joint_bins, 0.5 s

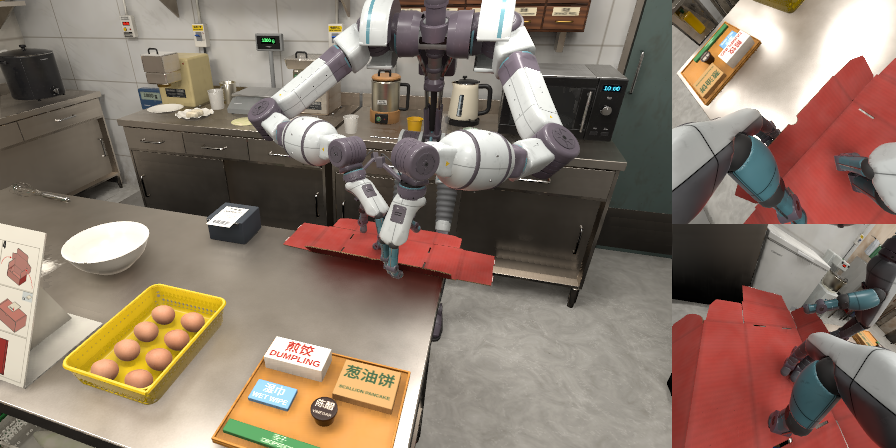R joints 63 44 -65 112 52 -61 11, 600 -62 827, -7 -7 -100, 63 77 -9, 63, tips 21 16 153, 30 100 155, 6 99 154. L joints 74 23 -57 84 52 -96 30, 722 55 878, -50 16 -85, -82 24 52, 111, tips 21 8 154, 30 -123 154, 5 -124 155. Torso joints 505. Base. Camera 1638 207 1464, -82 -30 -49, -33 94 -2

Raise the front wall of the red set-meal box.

128 128 128 128 128 128 128 145 128 128 128 128 128 128 128 129 128 98 164 131 210 88 163 163 236 128 128 128 128 128 128 128 128 128 128 128 128 128
